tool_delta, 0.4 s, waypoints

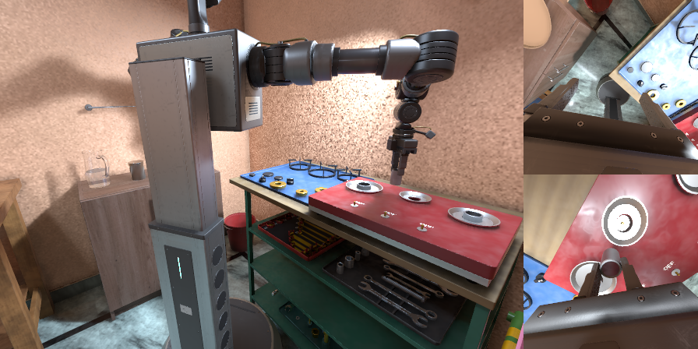R 494 263 852, -1 100 0, -1 0 -100, 35. L -170 44 1422, 0 100 0, 93 0 -37, 110. Base. Camera 436, -1 30 95, 100 2 0

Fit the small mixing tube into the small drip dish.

R550543521500501500491 L500500500 B500500500
